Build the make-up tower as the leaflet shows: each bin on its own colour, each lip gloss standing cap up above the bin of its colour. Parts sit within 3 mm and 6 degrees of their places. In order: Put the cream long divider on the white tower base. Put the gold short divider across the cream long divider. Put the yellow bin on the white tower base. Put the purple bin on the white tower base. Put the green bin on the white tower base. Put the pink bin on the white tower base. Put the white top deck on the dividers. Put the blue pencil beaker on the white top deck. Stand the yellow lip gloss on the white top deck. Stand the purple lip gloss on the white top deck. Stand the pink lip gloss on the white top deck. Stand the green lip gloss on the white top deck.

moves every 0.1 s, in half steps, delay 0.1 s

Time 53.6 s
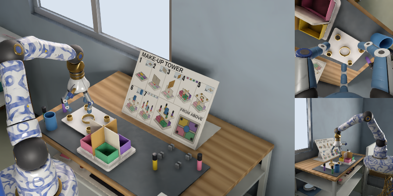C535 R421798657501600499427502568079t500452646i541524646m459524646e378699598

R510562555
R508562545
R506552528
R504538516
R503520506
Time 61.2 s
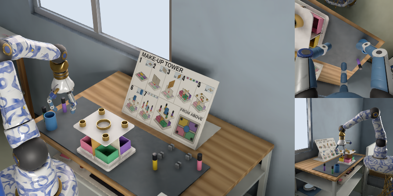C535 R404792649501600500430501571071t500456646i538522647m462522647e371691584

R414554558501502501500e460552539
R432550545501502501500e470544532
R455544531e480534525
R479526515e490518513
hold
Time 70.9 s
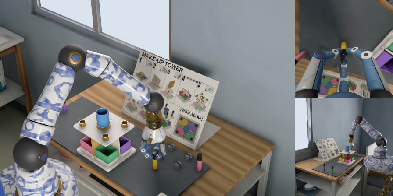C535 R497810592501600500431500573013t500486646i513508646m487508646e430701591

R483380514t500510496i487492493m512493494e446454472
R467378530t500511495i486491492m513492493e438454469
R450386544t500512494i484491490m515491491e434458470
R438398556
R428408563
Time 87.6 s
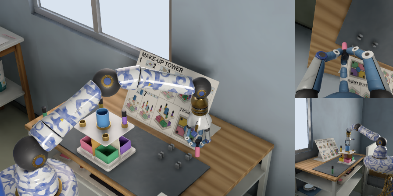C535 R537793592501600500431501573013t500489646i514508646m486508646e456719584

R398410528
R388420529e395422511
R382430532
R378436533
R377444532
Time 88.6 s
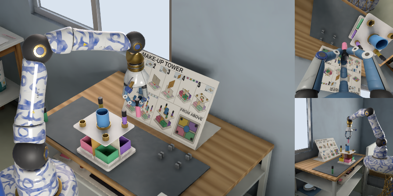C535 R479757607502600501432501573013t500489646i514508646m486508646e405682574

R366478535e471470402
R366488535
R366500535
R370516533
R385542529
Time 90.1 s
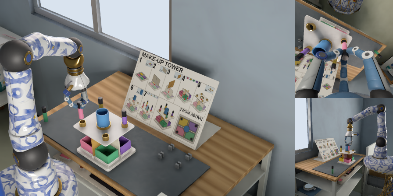C535 R426770622500600501432500573013t500489646i514508646m486508646e397675552

R504526496
R503528497
R500526500
R499522501
R500516500
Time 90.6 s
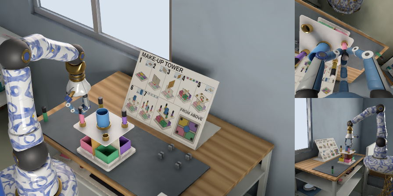C535 R427777621500600501432499573013t500489646i514508646m486508646e394676556

R500512500
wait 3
Rt500509496i488494494m512494494
R500498500t500503498i496498498m504498498
Rt500499500i501500500m499500500
Rt500499500i501501500m499500500
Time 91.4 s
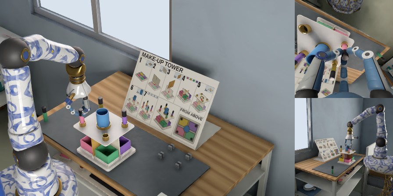C535 R427779621500600501432499573016t500487646i515509646m485508646e394676557

Rt500498500i501501500m499501500
Rt500498500i502501500m498501500
Rt500492500i505503500m495503500
Rt500490500i506504500m494504500
Ri504503500m496503500
Ri501501500m499501500
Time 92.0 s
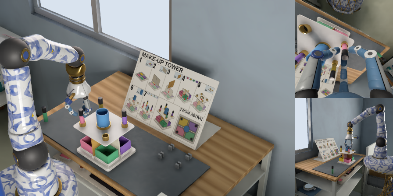C535 R427779621500600501432499573029t500479646i520512646m480511646e394676557

R500494500t500496500i502501500m498501500
R499466501t500496500i503501500m497502500
R493438507t500496500
R473432527
R450448552
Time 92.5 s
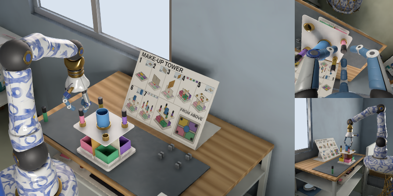C535 R426770622500600502432499573038t500473646i523513646m477514646e396675553

R428484575e447512555
R415516587e426524579
R412540590e423534587
R413554589
R418564585
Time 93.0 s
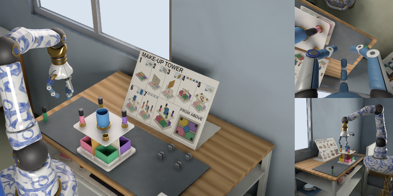C535 R406771642500600501432500573039t500472646i524514646m476514646e384680567

R419570583
R420574582
R423578579
R426582576500500500500e454572573
R432584570e457576568
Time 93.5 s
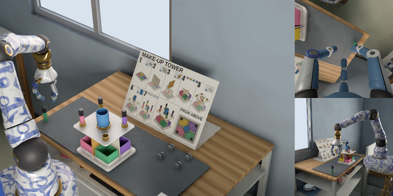C535 R385789663500600500432500573039t500472646i524514646m476514646e370694588

R446574556e472566551
R466558537e486548534
R484532518
R494512506
hold
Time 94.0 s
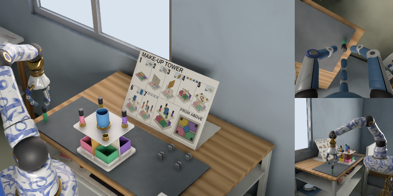C535 R375804674501600500432501573039t500472646i524514646m476514646e364709600

R500500500
R501502501t500502500i498499500m502499500
R501514501t500504500i497498500m504498500
R503528500t500504500
R500536500t500504500i497498500m504498500
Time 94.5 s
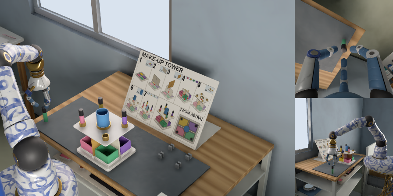C535 R375807674500600500432500573034t500475646i522512646m479513646e364710601

R500534500t500504500i497498500m504498500
R500524500t500504500i497498500m503498500
R501514499t500504500i496498500m503497500
Rt500504500m504497500
Rt500504500i496498500
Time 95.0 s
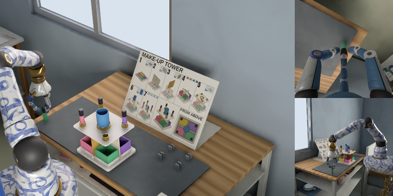C535 R375812674500600500432500573023t500481646i517510646m483509646e363712602

Rt500504500i496498500m504498500
R500500500t500504500m504498500
Rt500504500i496498500m504498500
Rt500502499i497499499m503498499
R500494500t500506497i491495495m509495495
R500466500t500511494i485491491m514492491
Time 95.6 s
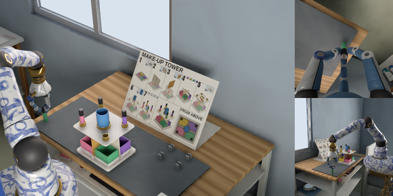C535 R375812674500600500432500573016t500485647i515508647m486508647e363712602

R500432500t500512494i484491491m516491490
R500398500e504460470
R501378499m514492491e507458468
R511372489500500500500i485492491e516454462
R526378475e523450458
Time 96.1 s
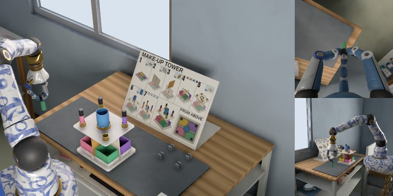C535 R375793674500600501432500573013t500485646i513508646m488507646e365704597

R545392455
R562406441
R575422428
R581434420
R587446414e547450425
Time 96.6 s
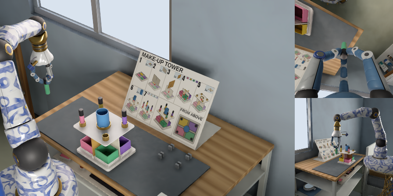C535 R388766662500600502432499573013t500485646i513508646m488507646e373689582

R589456411e548456424
R591464410e555460422
R592468408e563466421
R594476407
R594484407
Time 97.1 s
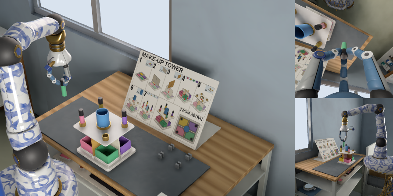C535 R410755639500600502432499573013t500485646i513508646m488507646e388677561

R597492407
R597498407
R594510407
R591522410e554508430
R585544415
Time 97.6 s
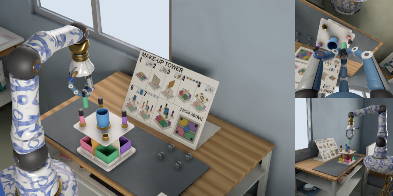C535 R435753615500600501432499573013t500485646i513508646m488507646e406675540

R575562428
R548568452
R524562476
R509538492
hold
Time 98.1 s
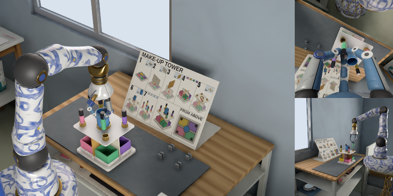C535 R450768600500600501432499573013t500485646i513508646m488507646e411676534

hold
hold
R501512501497500497500
R501522501494500497500t500512494i486491492m514492492
R500526503
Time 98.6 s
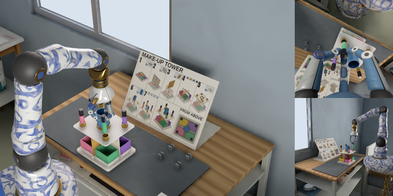C535 R451771599501600499432501573013t500485646i513507646m488507646e408675539

R501526501
R501524499
R500520500
R500516500
R500514500
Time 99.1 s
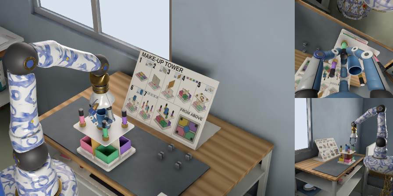C535 R451777599502600498432503573013t500485646i514507646m488507646e399675550

hold
hold
hold
Rt500509496i489493494m510494495
R500498500t500503498i496498498m504498498
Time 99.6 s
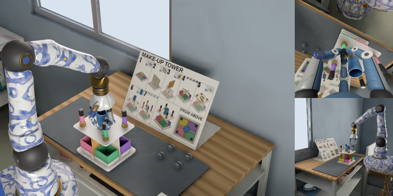C535 R451778599502600498432503573013t500485646i514507646m488507646e398675552

Rt500499500i501500500m499500500
Rt500499500i501501500m499501500
Rt500498500i501501500m499501500
Rt500498500i502501500m498501500
Rt500494500i505503500m495503500
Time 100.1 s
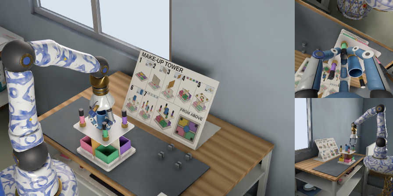C535 R451778599502600498432503573018t500483646i515509646m486508646e399675552

Rt500494500i505503500m494503500
Rm495503500
hold
R500494500t500497500i502502500m497502500
R500466500t500492500i507504500m493504500e551496432
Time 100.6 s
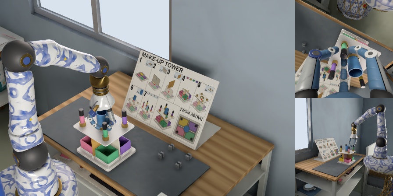C535 R451778599502600498432503573031t500476646i521512646m480512646e399675551

R496438496t500487500i511507500m488507500e581502386
R479420473501500501500t500483500i515509500m485509500
R459416453t500485500i514508500m486508500
R452430446
R458454452
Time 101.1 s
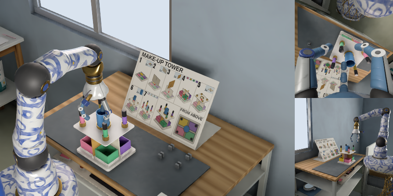C535 R444760592502600500432501573070t500456646i537521646m463521646e415679518

R473478473497500500500
R489492489
hold
hold
hold
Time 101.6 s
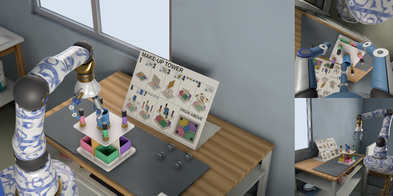C535 R441757589502600499432502573074t500455646i539522646m461522646e415681513

hold
hold
hold
hold
hold
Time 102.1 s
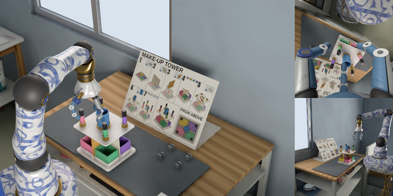C535 R441757589502600498432502573074t500455646i539522646m461522646e415681513

hold
hold
hold
hold
hold
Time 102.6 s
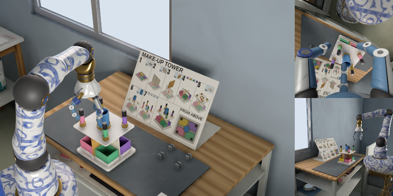C535 R441757589502600498432502573074t500455646i539522646m461522646e415681513

done
